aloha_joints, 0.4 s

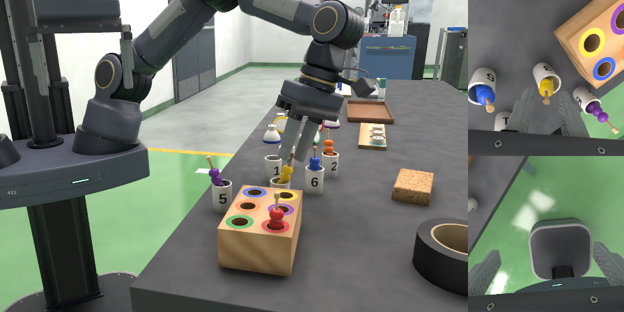R joints -48 41 -9 67 -9 85 43, 439 78 237, 0 0 -100, 0 -100 0, 110. L joints 27 40 10 60 -11 83 -9, 530 395 100, -8 -29 -95, 15 -95 28, 30. Torso joints 439. Camera 1066 16 324, -85 42 -33, 44 90 -1
[0.475, 0.699, 0.168, 1.051, -0.186, 1.454, -0.164, 0.27, -0.845, 0.716, -0.161, 1.174, -0.158, 1.491, 0.742, 1.00, 0.439]

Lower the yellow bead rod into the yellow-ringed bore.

[0.475, 0.699, 0.168, 1.049, -0.186, 1.455, -0.164, 0.00, -0.845, 0.716, -0.161, 1.174, -0.158, 1.491, 0.742, 1.00, 0.439]
